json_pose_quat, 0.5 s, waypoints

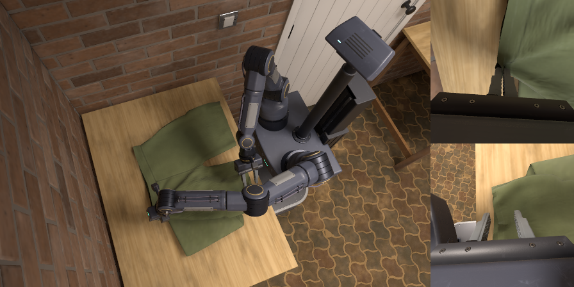R 309 137 89, 3 61 -79, 100 -1 3, 43. L 723 133 63, 24 0 -97, -97 0 -24, 3. Base. Camera 674 417 1448, -20 -34 -92, -93 37 6
{"right": {"position": [0.309, 0.137, 0.089], "rotation": [0.216, -0.669, -0.670, -0.240], "gripper": 0.043}, "left": {"position": [0.723, 0.133, 0.063], "rotation": [0.083, -0.702, 0.702, -0.086], "gripper": 0.003}, "base": [0.000, 0.000, 0.000]}

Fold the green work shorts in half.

{"right": {"position": [0.291, 0.194, 0.075], "rotation": [0.237, -0.667, -0.664, -0.243]}, "left": {"position": [0.723, 0.132, 0.062], "rotation": [0.090, -0.701, 0.702, -0.087], "gripper": 0.000}}
